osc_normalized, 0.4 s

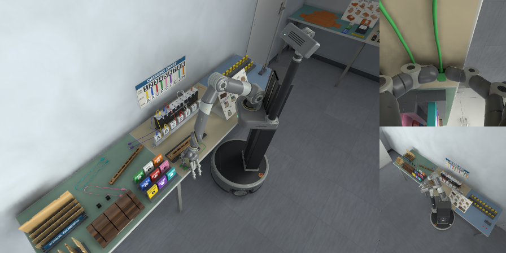R 541 406 7, 24 34 -91, -73 68 6, 8, tips 0 -19 158, 30 108 169, 0 13 161, -30 109 170. Base. Camera 493 1219 1442, 2 -65 -76, -100 -3 0

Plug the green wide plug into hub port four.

[0.005, -0.006, 0.257, -0.001, -0.082, 0.035, 1.00, 0.000, -0.004, 0.008, 0.000, -0.045, 0.022, 0.000, 0.006, 0.006, 0.000, -0.006, -0.001, 0.000, 0.000, 0.000]
